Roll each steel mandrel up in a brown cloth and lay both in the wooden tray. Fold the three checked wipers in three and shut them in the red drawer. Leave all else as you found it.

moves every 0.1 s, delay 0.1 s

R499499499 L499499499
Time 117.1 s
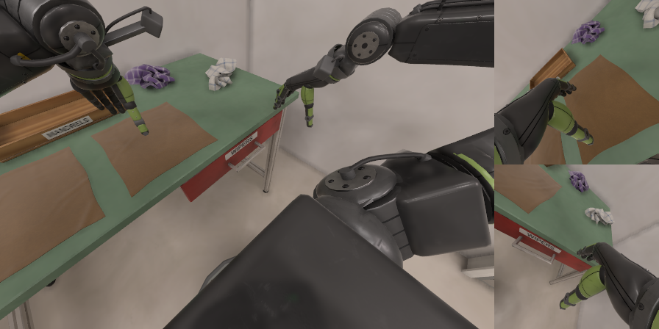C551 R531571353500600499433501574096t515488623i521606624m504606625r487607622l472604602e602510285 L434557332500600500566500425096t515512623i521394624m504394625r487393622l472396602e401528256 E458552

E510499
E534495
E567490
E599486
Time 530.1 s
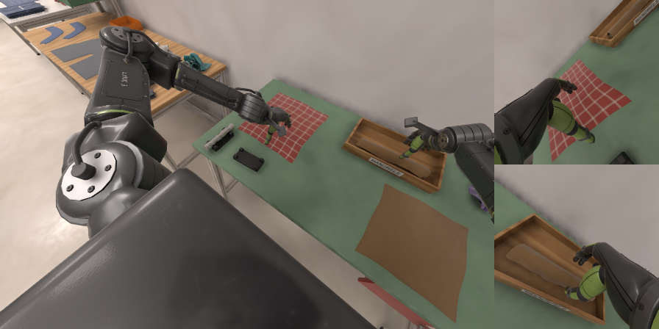C557 R644623344507599508563489577056t515511624i524582625m506582625r490540566l478539560e606567247 L528621363509599510424514436096t517509624i524397625m506395625r490461567l478461563e433546348 E540558

R491494481499493500500 L483497503501509501500t500488500i500512500m500512500e480503492
R489494479499493500500 L482498502500510501500t500487500i500512500m500512500e479502491
R488494478499492501500 L481498503500511502500t500489500i500512500m500512500e481500491
R487494478499492501500 L480497504500512502500t500496500i500505500m500512500e481501490
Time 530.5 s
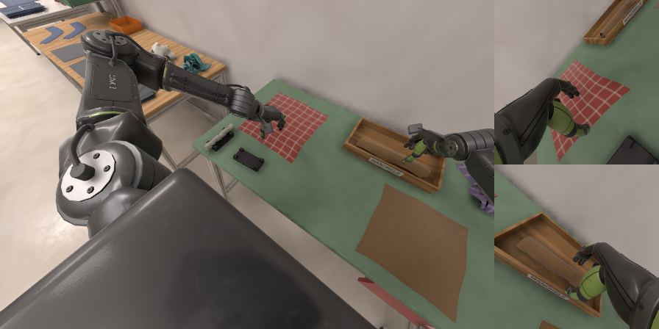C557 R640621337507599507556490582056t515511624i524582625m506582625r490540566l478539560e612567237 L522620365509599509416512447062t515491625i524416625m506412625r490460566l478461560e425546345 E540558

R487493477499491500500 L479497505500512502500t500498500i500504500m500505500e480502489
R486496475499491500500 L478499504500513502500t500498500i500502500m500504500e482505489
R486495474499491501500 L478498504500514502500t500501500i500501500m500501500e483504489
R485494473498490501500 L478498504500514502500t500495499i500503499m500504499l501500499e485502489
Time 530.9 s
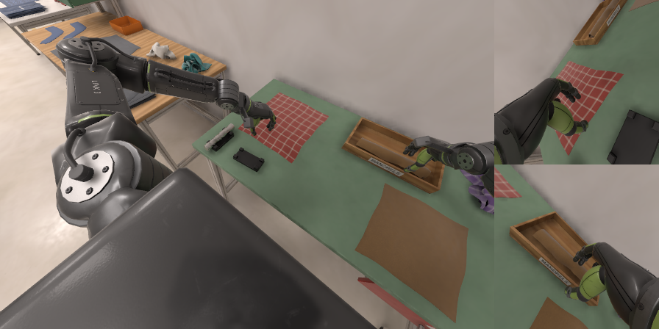C557 R635619329506600507546491588056t515511624i524582625m506582625r490540566l478539560e617566225 L514620367507599508409510461048t515486625i524423625m506422625r490460566l478461560e416547340 E540558

R484495472498490501500 L477498504500514502500t500498500i500501500m500501500
R484496471499490500500 L477499504500515502500t500495500i500502500m500503500
R484496471499490500500e505494473 L478499503500515502500t500500501i500499500m500499500
R483497471498489501500e504492475 L478499503500515502500t500501500i500499500
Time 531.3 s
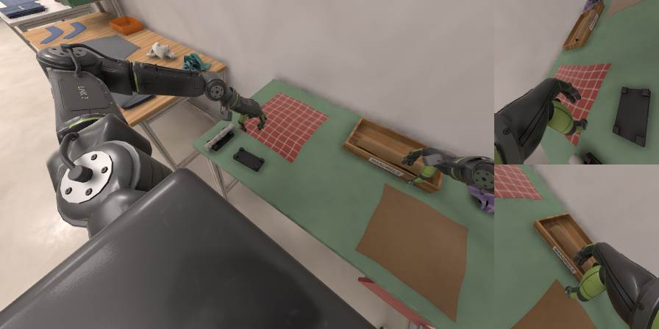C557 R628617316505600506531493595056t515511624i524582625m506582625r490540566l478540560e620565213 L502619370506600506402507483042t515482624i524425625m506425625r490460566l479461559e410549336 E540558

R482498470498489501500 L477499503500516502500
R482499469498489501500 L477499503500516502500
R481500468499488501500 L477499502500516502500
R480500467499488501500 L477500502499515502500
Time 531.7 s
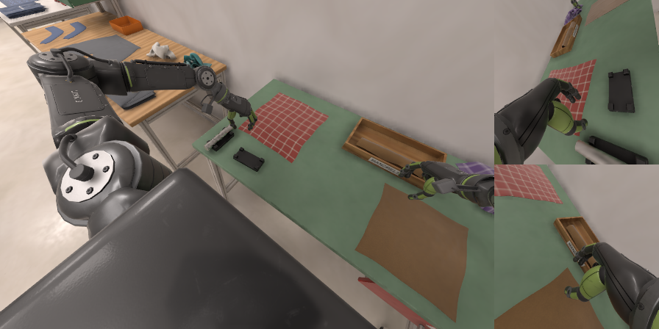C557 R620617303503600504515496599056t515511624i524582625m506582625r490540566l478539560e621562201 L493619372505600505400504506044t515483624i524424625m506424625r490460566l479461559e407550333 E540558

R480501466499488501500 L478501502499515501500
R480501467499488501500 L478502502499515501500
R480501467498488501500 L479502502500515502500
R480501468498489501500 L480503502500514502500
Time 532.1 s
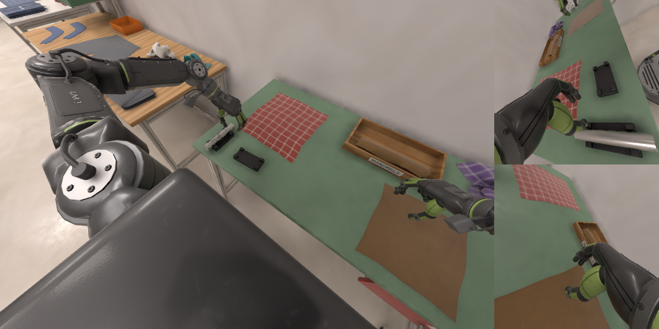C557 R611617289502600503497497600056t515511624i524582625m506582625r490540566l478540560e620561188 L483620373504600503404503529044t515483624i524424625m506424625r490460566l479461559e406550333 E540558

R482502470499489501500 L481504502499514501500
R483502472499489501500 L483505502499513501500
R485502474499490500500 L485505502499512502500
R486502477499491500500 L487505501499512502500
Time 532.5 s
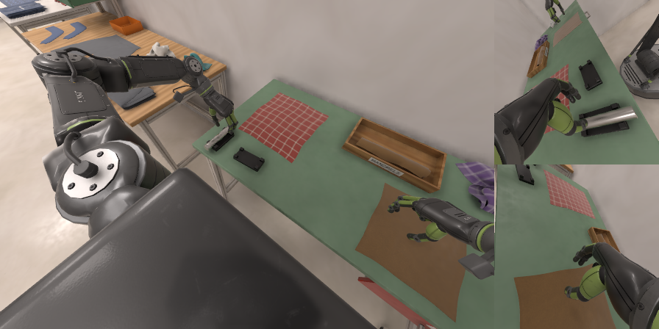C557 R604618278501600502482498598056t515511624i524582625m506582625r490540566l478539560e617559178 L475622374503600501411502546044t515483624i524424625m506424625r490460566l479461559e408550335 E540558

R488502480499491501500 L489506500500511502500
R490502482499492501500 L491507500500510501500
R492502484499493501500 L493513500500507501500
R493501488499495500500 L494517500
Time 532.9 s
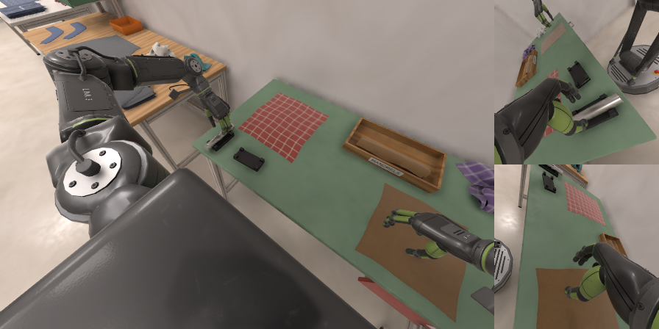C557 R598619268500600501467499594056t515511624i524582625m506582625r490540566l478540560e615558171 L470625375501600500422501562044t515483624i524424625m506424625r490460566l479461559e411551337 E540558

R496500493500497500500 L496512500
R499500497
L500499499
hold
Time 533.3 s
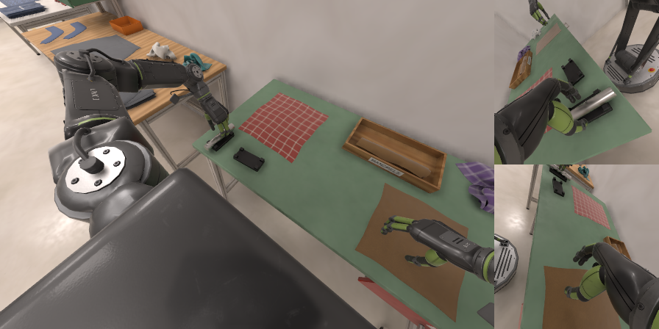C557 R596620264500600501462500593056t515511624i524582625m506582625r490540566l478540560e614557169 L468631375500600500423500564044t515483624i524424625m506424625r490460566l479461559e413552338 E540558

hold
hold
L500501499
L500504499
L501506499
